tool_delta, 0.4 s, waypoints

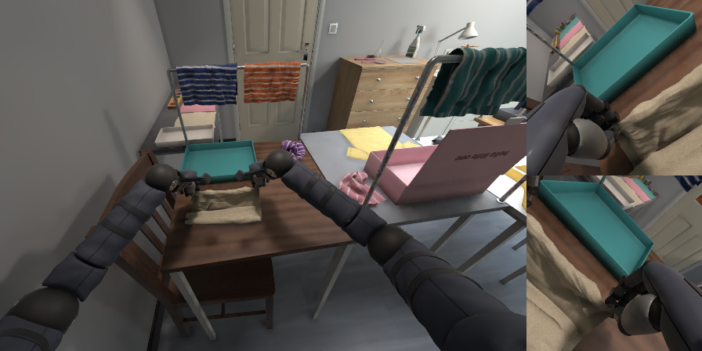R -22 491 529, -4 99 10, -40 -11 91, 0, tips 14 50 120, 20 58 126, 3 55 125, -12 50 122, -28 52 109. L -238 506 507, -1 99 11, 5 11 -99, 0, tips 15 -52 119, 21 -60 127, 3 -54 125, -13 -49 122, -28 -51 110. Base. Head -9 40. Camera 1359, 0 64 77, 100 0 0

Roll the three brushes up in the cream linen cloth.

R507474491494500500500t506527482i499477490m502490495r500500500l500500500 L501522493506500500500t505476485i498528487m502511494r500500500l500501500
